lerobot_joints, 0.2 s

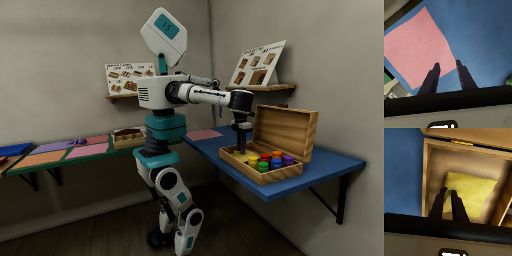R joints 64 76 -80 125 -104 82 -119, 343 -324 835, 0 0 -100, -20 -98 0, 18. L joints 107 23 -116 75 -69 77 -76, 551 149 939, 0 0 -100, 85 -52 0, 43. Torso joints 357. Base. Camera -401 -1083 1234, 49 84 -23, 85 -51 -8
{"right_j1.pos": 64.1, "right_j2.pos": 75.8, "right_j3.pos": -79.7, "right_j4.pos": 125.2, "right_j5.pos": -103.9, "right_j6.pos": 81.7, "right_j7.pos": -118.7, "right_grip.pos": 14, "left_j1.pos": 107.5, "left_j2.pos": 22.9, "left_j3.pos": -116.2, "left_j4.pos": 74.5, "left_j5.pos": -68.7, "left_j6.pos": 76.7, "left_j7.pos": -76.0, "left_grip.pos": 34, "t1.pos": 356.9, "forward.pos": 0.0, "left.pos": 0.0, "turn_left.pos": 0.0}

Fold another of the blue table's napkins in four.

{"right_j1.pos": 64.2, "right_j2.pos": 74.0, "right_j3.pos": -79.6, "right_j4.pos": 125.2, "right_j5.pos": -104.1, "right_j6.pos": 82.5, "right_j7.pos": -117.1, "right_grip.pos": 14, "left_j1.pos": 107.4, "left_j2.pos": 22.9, "left_j3.pos": -116.2, "left_j4.pos": 74.5, "left_j5.pos": -68.7, "left_j6.pos": 76.7, "left_j7.pos": -76.0, "left_grip.pos": 34, "t1.pos": 356.9, "forward.pos": -0.1, "left.pos": 0.0, "turn_left.pos": 0.0}
